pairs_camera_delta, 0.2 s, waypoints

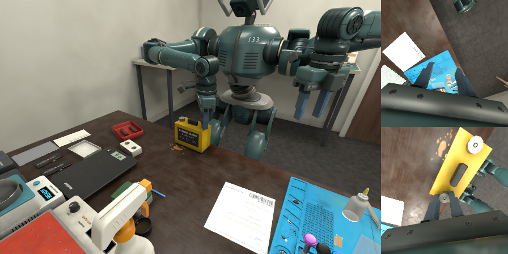R 53 -11 685, 0 88 48, -9 -48 87, 21. L 315 -35 491, -1 87 49, 97 -12 23, 50. Base. Camera 436, 0 -88 -48

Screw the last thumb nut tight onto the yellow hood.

R: position x=+0 y=+0 z=+0 rotation rx=-0.1 ry=+20.9 rz=+11.5 grip=-11 | L: position x=+0 y=+0 z=+0 | base forward=+0 left=+0 turn_left=+0.0
